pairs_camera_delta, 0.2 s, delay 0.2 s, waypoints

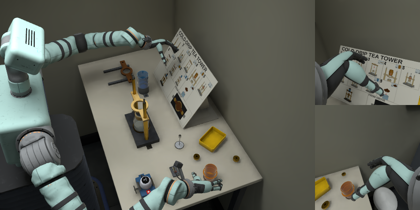R 180 267 1199, 26 -12 96, 94 24 -23, 81, tips 13 -10 103, 18 89 104, 3 90 105. L 60 -227 1503, 65 74 19, -55 63 -55, 81, tips 13 11 103, 18 -89 104, 3 -89 105. Base. Camera 2012, -1 -67 -75

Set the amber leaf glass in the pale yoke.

R: position x=-4 y=-6 z=+1 rotation rx=-0.2 ry=+0.1 rz=-0.1 thumb thumb_x=+0 thumb_y=+0 thumb_z=+0 index index_x=+0 index_y=+0 index_z=+0 | L: position x=-4 y=-4 z=+4 rotation rx=-0.2 ry=+0.1 rz=-0.1 grip=-1 thumb thumb_x=+0 thumb_y=+0 thumb_z=+0 index index_x=+0 index_y=+0 index_z=+0 middle middle_x=+0 middle_y=+1 middle_z=+1 | base forward=-18 left=+45 turn_left=-0.2
